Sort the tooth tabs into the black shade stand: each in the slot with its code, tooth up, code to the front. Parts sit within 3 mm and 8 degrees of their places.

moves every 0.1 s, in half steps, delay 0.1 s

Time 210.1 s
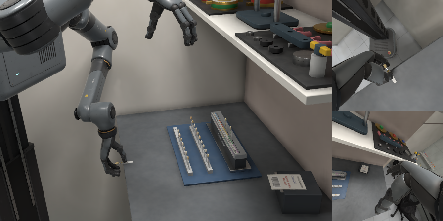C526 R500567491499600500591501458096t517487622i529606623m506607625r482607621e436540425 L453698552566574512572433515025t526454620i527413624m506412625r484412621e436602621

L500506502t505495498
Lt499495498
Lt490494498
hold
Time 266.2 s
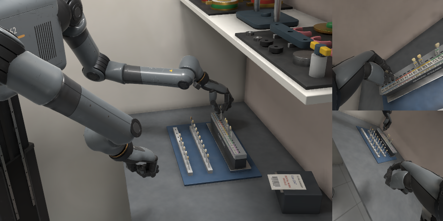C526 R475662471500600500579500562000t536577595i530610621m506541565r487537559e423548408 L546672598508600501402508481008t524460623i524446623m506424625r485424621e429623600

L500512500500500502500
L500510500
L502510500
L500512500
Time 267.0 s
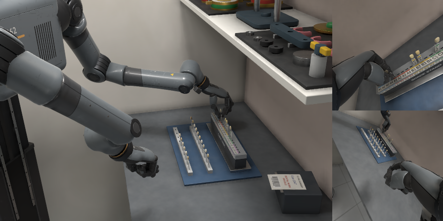C526 R475662471500600500579500562000t536577595i530610621m506541565r487537559e423548408 L546676598507600502402508481008t524460623i524446623m506424625r485424621e430624599

hold
hold
hold
hold
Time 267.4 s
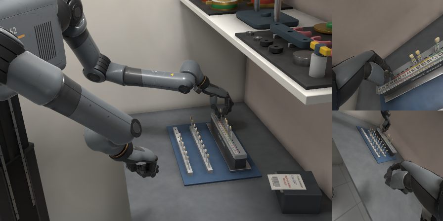C526 R475662471500600500579500562000t536577595i530610621m506541565r487537559e423548408 L546676598507600502402507481008t524460623i524446623m506424625r485424621e430624599

hold
Lt499505501i501494501
Lt500516501
Lt501514500i501494500
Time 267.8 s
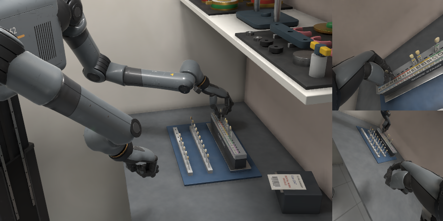C526 R475662471500600500579500562000t536577595i530610621m506541565r487537559e423548408 L546676598507600502402507481009t524460623i524445624m506424625r485424621e430624599

L498500500t500514500i501494500
Lt499502500i500495500
Lt499497501
Li500499501
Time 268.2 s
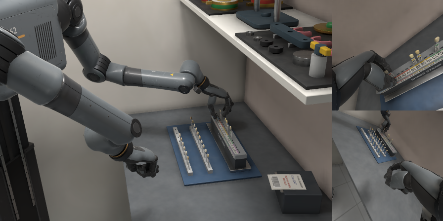C526 R475662471500600500579500562000t536577595i530610621m506541565r487537559e423548408 L546676598507600502402507481029t524476623i525437624m506424625r485424621e430624599

Lt500496500
Lt500498500
hold
hold
L500484500
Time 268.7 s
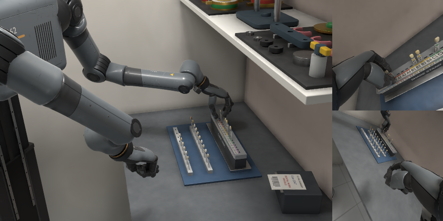C526 R475662471500600500579500562000t536577595i530610621m506541565r487537559e423548408 L546676598507600502402507481024t523471624i525436625m506424625r485424621e430624599

L498464498
L489444494
L475434487
L451460471
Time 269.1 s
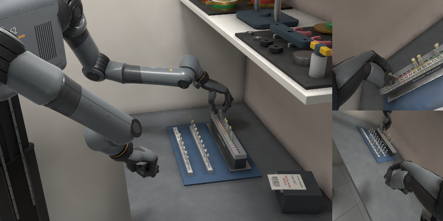C526 R475662471500600500579500562000t536577595i530610621m506541565r487537559e423548408 L545669597507600502402508481024t523470624i525436625m506424625r485424621e428623601

L428496457
L419522451
L419530451
L421534451498500502500
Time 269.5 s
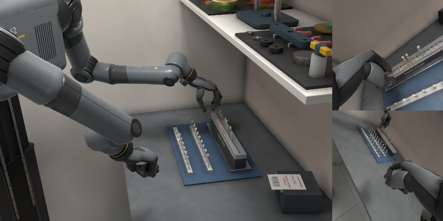C526 R475662471500600500579500562000t536577595i530610621m506541565r487537559e423548408 L531666589508600502402508480024t523470624i525436625m506424625r485424621e416625600

L421534453
L424534454e430498477
L428532457500500500500e434494476
L444526466e449496480
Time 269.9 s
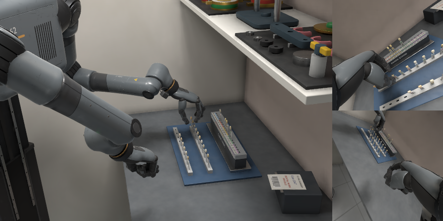C526 R475662471500600500579500562000t536577595i530610621m506541565r487537559e423548408 L514673579507600501402507480024t523470624i525436625m506424625r485424621e400626595

L465516476
L481510487
hold
hold
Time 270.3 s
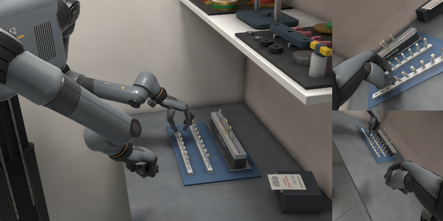C526 R475662471500600500579500562000t536577595i530610621m506541565r487537559e423548408 L505677574507600502402507480024t523470624i525436625m506424625r485424621e392625591

hold
L500510500
L500524500
L502536500
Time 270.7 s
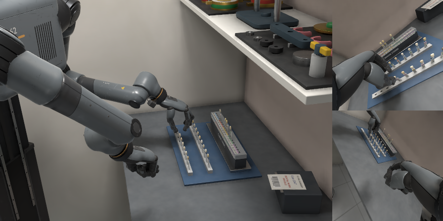C526 R475662471500600500579500562000t536577595i530610621m506541565r487537559e423548408 L505678574507600501402507480024t523470624i525436625m506424625r485424621e392625591

L502542500
L500540500e504500499
L500530500e505498507
L500514500e504498507
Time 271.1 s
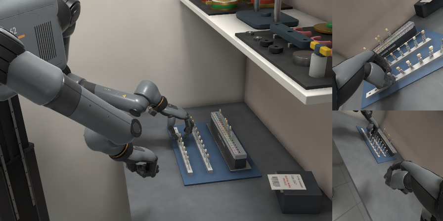C526 R475662471500600500579500562000t536577595i530610621m506541565r487537559e423548408 L505685574507600501402507480024t523470624i525436625m506424625r485424621e393626590

hold
hold
Lt500493500i499506500
L500500500t501486498i499509499
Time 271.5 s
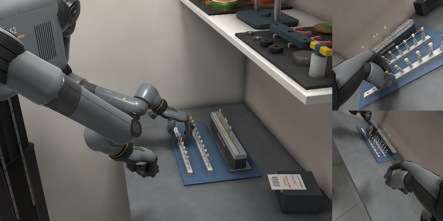C526 R475662471500600500579500562000t536577595i530610621m506541565r487537559e423548408 L505688574507600501402507480023t523470624i525436625m506424625r485424621e393626590

Li499510498
Li499508497
Lt500495499i499509497
Lt500492497i499512495
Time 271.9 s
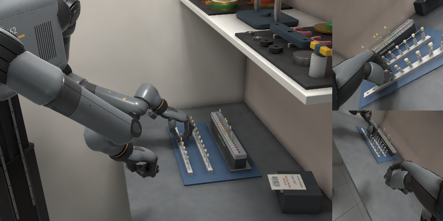C526 R475662471500600500579500562000t536577595i530610621m506541565r487537559e423548408 L505688574507600501402507480009t524460623i524444624m506424625r485424621e393626590

Lt500489496i499513495
Lt500488495i499513494
Lt501487495
Lt501485494
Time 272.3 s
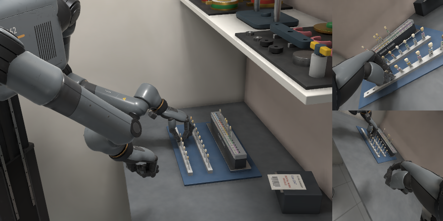C526 R475662471500600500579500562000t536577595i530610621m506541565r487537559e423548408 L505688574507600501402507480008t523460623i524446623m506424625r485424621e393626590

hold
hold
L500480500
L500454500
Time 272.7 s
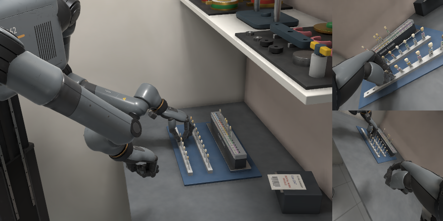C526 R475662471500600500579500562000t536577595i530610621m506541565r487537559e423548408 L505688574507600501402507480008t523460623i524446623m506424625r485424621e393626590

L498426500
L504408497
L527412482
L552430465500500500500
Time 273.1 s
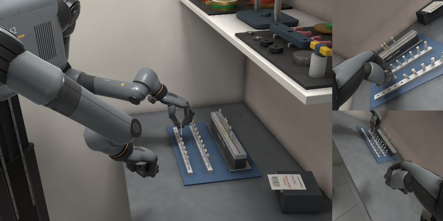C526 R475662471500600500579500562000t536577595i530610621m506541565r487537559e423548408 L506671573507600501402507480008t523460623i524446623m506424625r485424621e393624593

L573460449e587526487
L586488440
L591498437
L592498439
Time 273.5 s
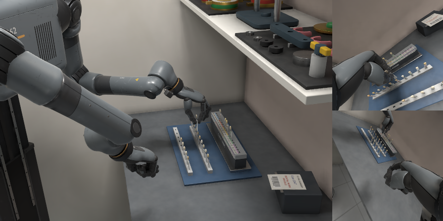C526 R475662471500600500579500562000t536577595i530610621m506541565r487537559e423548408 L523664562507600501402507480008t523460623i524446623m506424625r485424621e410629590

L591498445
L589498454
L580500474
L568504493
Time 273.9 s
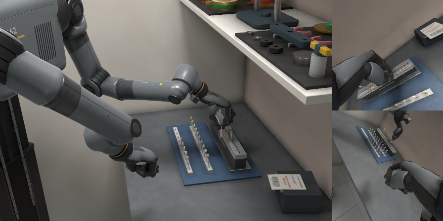C526 R475662471500600500579500562000t536577595i530610621m506541565r487537559e423548408 L542664550506600501402507480008t523460623i524446623m506424625r485424621e431631580

L552516504
L536524507
L517524505
L504518501
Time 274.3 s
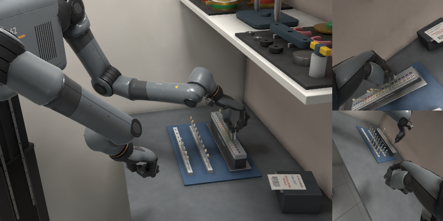C526 R475662471500600500579500561000t536577595i530610621m506541565r487537559e423548408 L553668551506600501402507480008t523460623i524446623m506424625r485424621e442628577

L498510498
hold
hold
hold
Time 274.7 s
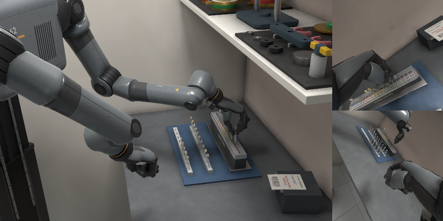C526 R475662471500600500579500562000t536577595i530610621m506541565r487537559e423548408 L553670551507600501402507480008t523460623i524446623m506424625r485424621e442628576

hold
L500504500
L500508498
L500510498
L500512500
L500512500e501498506
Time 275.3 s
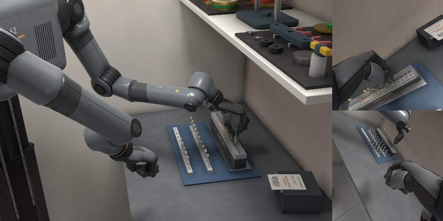C526 R475662471500600500579500562000t536577595i530610621m506541565r487537559e423548408 L553671550507600501402507480008t523460623i524446623m506424625r485424621e441629576

L500512500
L500510500
L498510500
L498512500
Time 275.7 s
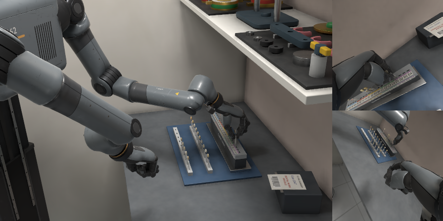C526 R475662471500600500579500562000t536577595i530610621m506541565r487537559e423548408 L553674550507600501402507480008t523460623i524446623m506424625r485424621e442628577

L500512500
L500508500
hold
hold
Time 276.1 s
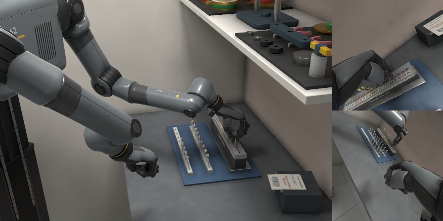C526 R475662471500600500579500562000t536577595i530610621m506541565r487537559e423548408 L553676550507600501402507480008t523459623i524446623m506424625r485424621e441628576

L500500500
hold
Lt501513501i501494501
Lt503513499i501494500
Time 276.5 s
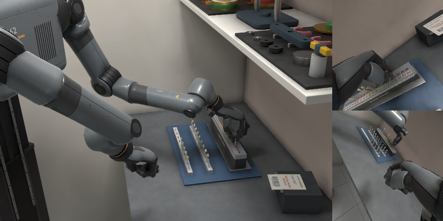C526 R475662471500600500579500562000t536577595i530610621m506541565r487537559e423548408 L553676550507600501402507480008t523460623i524446624m506424625r485424621e441629576

Lt504513499i501494500
Lt500508500i501494500
Lt498501501i500495501
Lt497498502
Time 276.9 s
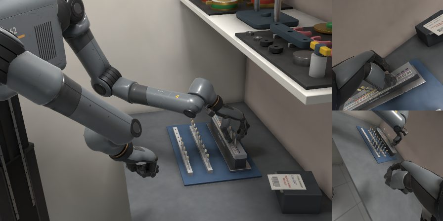C526 R475662471500600500579500562000t536577595i530610621m506541565r487537559e423548408 L553676550507600501402507480026t525474623i525438624m506424625r485424621e441629576

Lt499497501
hold
Lt500498500
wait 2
L500482500
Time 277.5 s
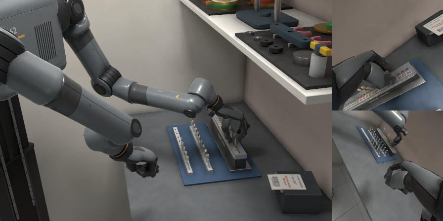C526 R475662471500600500579500562000t536577595i530610621m506541565r487537559e423548408 L553676550507600501402507480024t524470624i525436624m506424625r485424621e441629576

L496464501
L487444505
L469436510
L443462520
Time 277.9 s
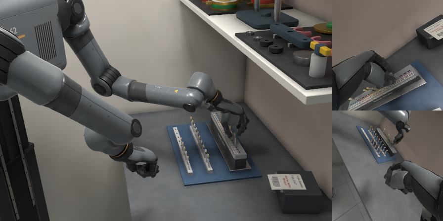C526 R475662471500600500579500562000t536577595i530610621m506541565r487537559e423548408 L552669551507600501402507480023t524470624i525436624m506424625r485424621e441629578

L418498527
L408522531
L408530531e409502533
L410534530
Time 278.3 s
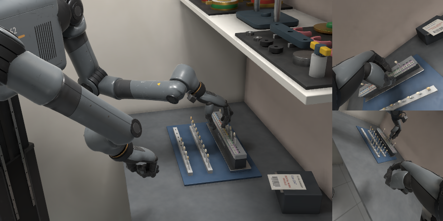C526 R475662471500600500579500562000t536577595i530610621m506541565r487537559e423548408 L536666556507600501402507480023t524470624i525436624m506424625r485424621e426631583

L412536530
L414534527
L420532526
L437524521
